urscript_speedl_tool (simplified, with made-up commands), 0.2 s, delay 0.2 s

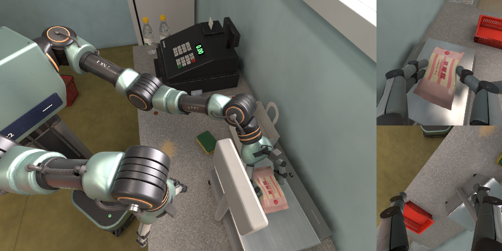R -71 504 99, -1 100 0, 55 0 84, 126, tips 0 -75 146, 12 74 147, -12 74 147. L 218 560 183, 41 70 -58, -85 6 -52, 55, tips 0 41 146, 12 -29 147, -12 -33 147. Camera 1698, -2 82 57, 100 2 0

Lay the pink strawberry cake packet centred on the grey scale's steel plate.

right: speedl(in_tool([-0.004, 0.000, 0.096, 0.00, 0.00, 0.00]), a=5)
right: rq_move(0)
right: set_thumb([0.000, 0.000, 0.000])
right: set_index([0.000, 0.000, 0.000])
right: set_middle([0.000, 0.000, 0.000])
left: speedl(in_tool([-0.066, 0.007, 0.066, 0.00, 0.00, 0.00]), a=5)
left: rq_move(150)
left: set_thumb([0.000, 0.000, 0.000])
left: set_index([0.000, 0.000, 0.000])
left: set_middle([0.000, 0.000, 0.000])
